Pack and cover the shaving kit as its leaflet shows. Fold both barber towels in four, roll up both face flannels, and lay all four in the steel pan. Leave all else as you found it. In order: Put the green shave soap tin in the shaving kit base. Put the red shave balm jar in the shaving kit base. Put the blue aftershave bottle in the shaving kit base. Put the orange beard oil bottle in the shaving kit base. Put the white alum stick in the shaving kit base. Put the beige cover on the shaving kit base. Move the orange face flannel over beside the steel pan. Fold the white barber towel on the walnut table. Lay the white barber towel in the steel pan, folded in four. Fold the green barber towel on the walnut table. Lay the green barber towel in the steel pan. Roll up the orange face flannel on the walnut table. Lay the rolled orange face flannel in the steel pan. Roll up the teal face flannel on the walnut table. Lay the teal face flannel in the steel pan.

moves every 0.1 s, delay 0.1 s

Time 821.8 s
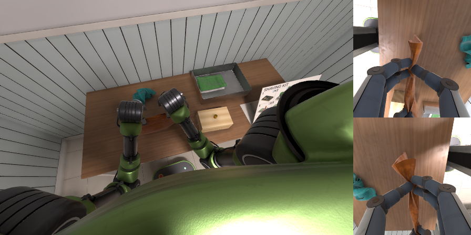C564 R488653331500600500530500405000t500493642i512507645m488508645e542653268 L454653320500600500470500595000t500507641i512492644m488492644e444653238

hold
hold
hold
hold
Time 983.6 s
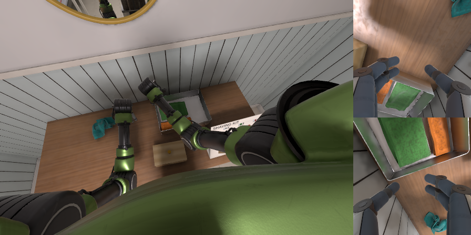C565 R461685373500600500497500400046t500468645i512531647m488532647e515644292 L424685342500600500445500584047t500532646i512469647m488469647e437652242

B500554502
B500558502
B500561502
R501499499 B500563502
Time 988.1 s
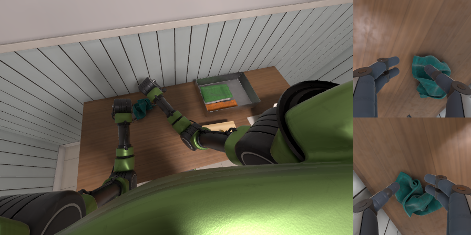C564 R463685374500600500497500400046t500468645i512531647m488532647e519644293 L425685342500600500445500583047t500532646i512469647m488469647e441652244

R495498501 L485501490500492500500t500502500i500498500m500498500
R492497503500499500500 L478501485500488500500
R489496504501498500500t500501500i500499500m500498500 L474502482500485500500t500503500i500497500m500497500
R483496505502495500500 L471502480500484500500m500498500
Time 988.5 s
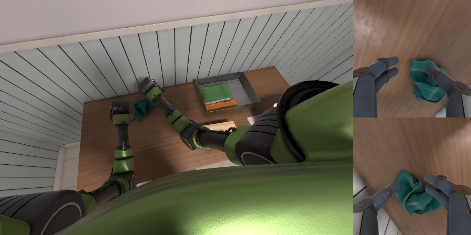C564 R461685375500600500497500400046t500468645i512531647m488532647e518642295 L420686339500600500438500578049t500534646i512467647m488467647e441652242

R476498506503492501500 L469503479500483500500t500503500i500497500m500497500
R469498507504488501500t500504499i500497499m500496499 L469502481500482500500
R464499508504485501500t500501500i500499500m500499500 L469503483500481501500t500502500i500498500m500498500
R461499508505483501500t500504499i500497499m500496499 L471503486500481501500
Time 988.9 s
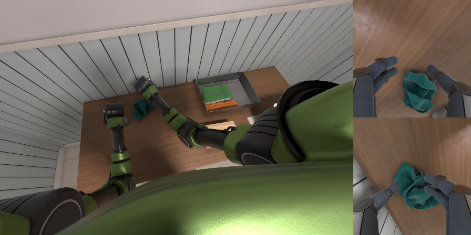C564 R453684377500600503506503400042t500470645i512529646m488529647e514640297 L411687333501600500424500565055t500537646i512465647m488465647e440653239

R460500508505482501500t500500501i500499500m500499500 L472504489500481501500t500502500i500498500m500498500
R461503507505483501500t500503500i500498500m500497500 L473504491500481500500
R463506505504485502500t500499500i500500501m500501500 L474504493500481500500i500498500m500498500
R468509502503489502500 L477504494500482500500t500501500
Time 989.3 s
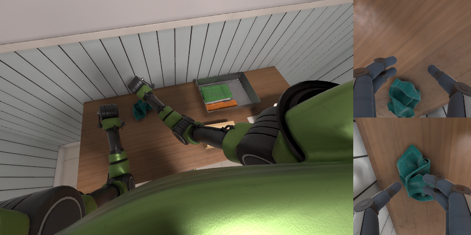C564 R442685380499600507523507403039t500471645i512528646m488527646e509637299 L403688330500600500414500550058t500538646i512463646m488463647e440653240

R475512499502493501500t500499500 L480503495500484501500
R483511498 L486502496500488501500
R490508497 L491501496
R495504498 L496500498
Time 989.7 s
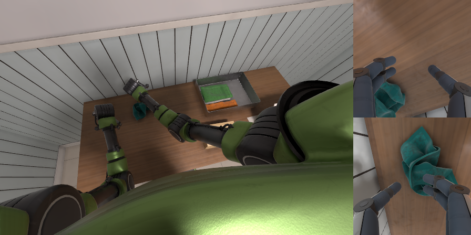C564 R433688380497600509532510406040t500471645i512528647m488528646e504633301 L395690328500600500406500533059t500539646i512462646m488462647e438652242

hold
L500499499500499500500
hold
hold
hold
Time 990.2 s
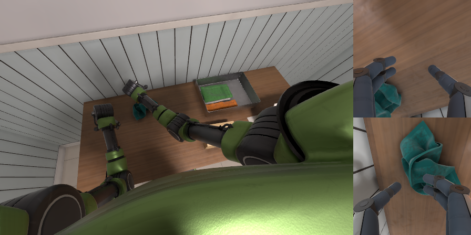C564 R431689380497600509532510406040t500471645i512528647m488528646e504633301 L394690328500600500405500531059t500539646i512462646m488462647e438652242

hold
R501501499
R501504499
R501508499
R501511499
R501514499
